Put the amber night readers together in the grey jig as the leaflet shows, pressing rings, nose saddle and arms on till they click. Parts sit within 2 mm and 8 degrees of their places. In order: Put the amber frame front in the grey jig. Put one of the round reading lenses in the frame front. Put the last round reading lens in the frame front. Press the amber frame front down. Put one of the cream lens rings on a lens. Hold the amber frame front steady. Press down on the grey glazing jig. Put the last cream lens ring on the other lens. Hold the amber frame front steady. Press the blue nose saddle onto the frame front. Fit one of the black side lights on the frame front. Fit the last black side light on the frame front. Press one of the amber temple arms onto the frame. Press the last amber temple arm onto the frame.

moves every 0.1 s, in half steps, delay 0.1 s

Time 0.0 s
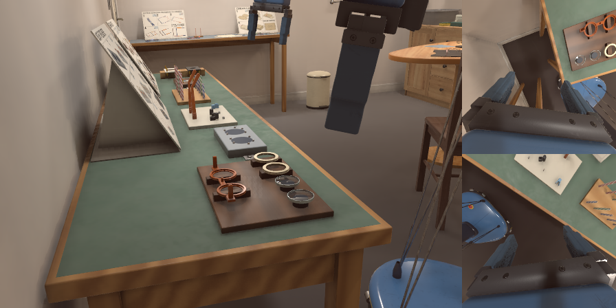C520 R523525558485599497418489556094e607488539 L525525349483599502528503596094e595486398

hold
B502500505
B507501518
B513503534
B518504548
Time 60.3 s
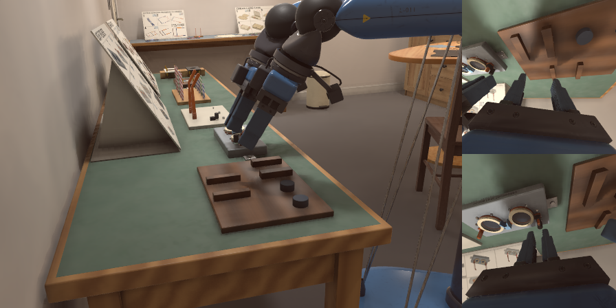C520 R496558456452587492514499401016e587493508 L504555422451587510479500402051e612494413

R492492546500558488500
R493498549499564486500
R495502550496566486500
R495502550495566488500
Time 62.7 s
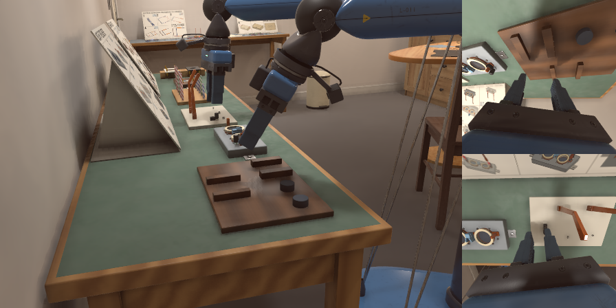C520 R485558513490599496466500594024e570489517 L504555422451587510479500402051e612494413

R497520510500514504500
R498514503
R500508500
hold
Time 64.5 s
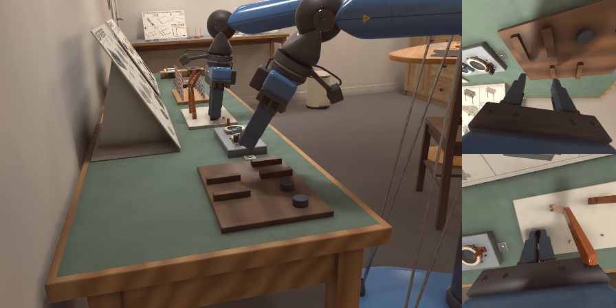C520 R484568516486599497476500597010e570489518 L504555422451587510479500402051e612494413

R500480500500498500500
R501466498500496500500
R502456497500494500500
R502456492500482500500
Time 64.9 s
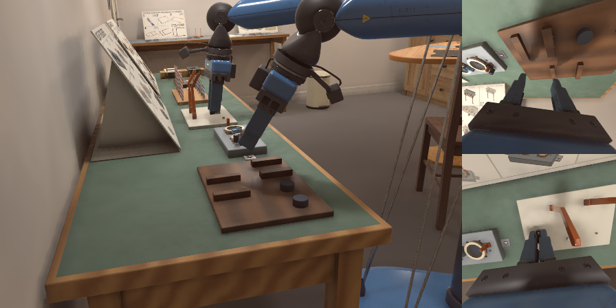C520 R484563516486599496474500597010e571490518 L504555422451587510479500402051e612494413

R504462489500468500500
R504476484499452497500
R505490480499442497500
R505496475500436500500
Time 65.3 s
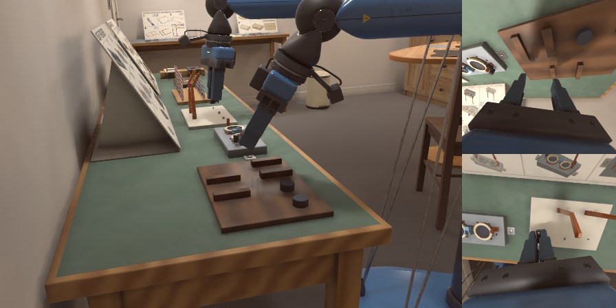C520 R485556513488599493448500585010e572490518 L504555422451587510479500402051e612494413

R507498476499434502500
R507498476500434500500
R507500476500434500500
R507500476500434500500
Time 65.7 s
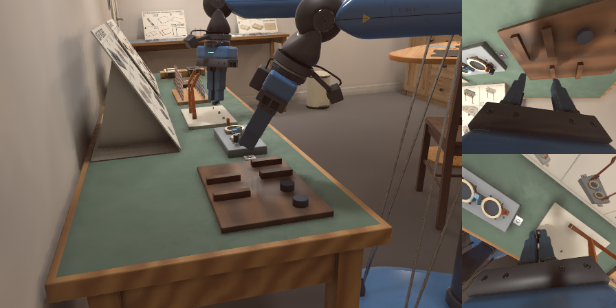C520 R487556508493599488413500549010e571490517 L504555422451587510479500402051e612494413

R508500477498432499500
R508498477498432499500
R507498479500434500500
R507498479500434500500
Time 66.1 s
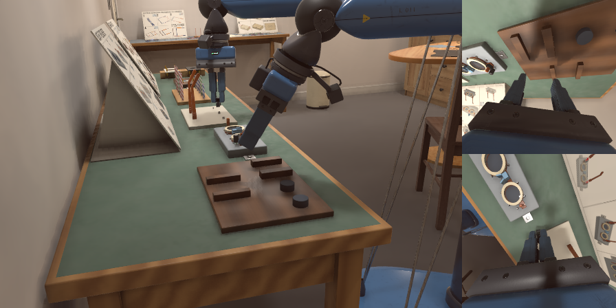C520 R488556502500599486400500500010e568488516 L504555422451587510479500402051e612494413

R507498479500432500500
R507500479500432500500
R507500479500434500500
R507498479500434500500
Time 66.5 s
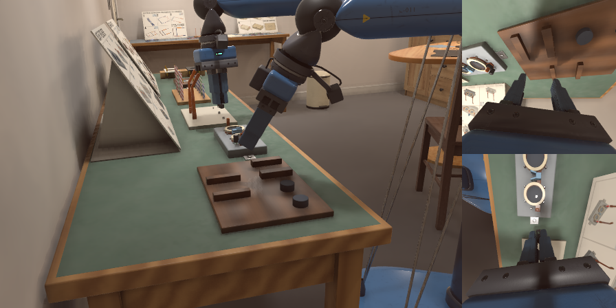C520 R490556498507599488413500451010e565487514 L504555422451587510479500402051e612494413

R507498479500434500500
R507498479500434500500
R506500481500432500500
R506500481500432500500
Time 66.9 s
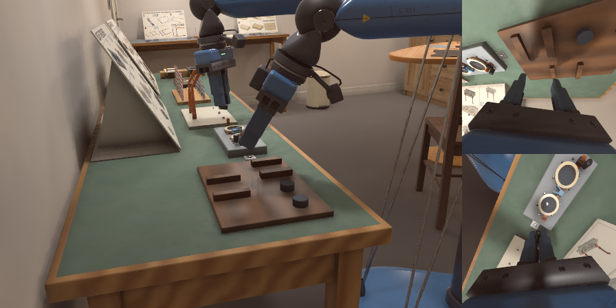C520 R491555493512599493448500414010e563486511 L504555422451587510479500402051e612494413

R506498481500434500500
R505500480498436499500
R504502481498438499500
R503504486500450500500
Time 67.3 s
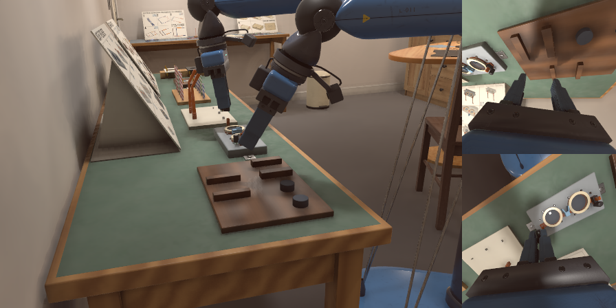C520 R492556489514599499496500400010e561485508 L504555422451587510479500402051e612494413

R504508489500462500500
R502510492499478502500
R501508498499490502500
hold
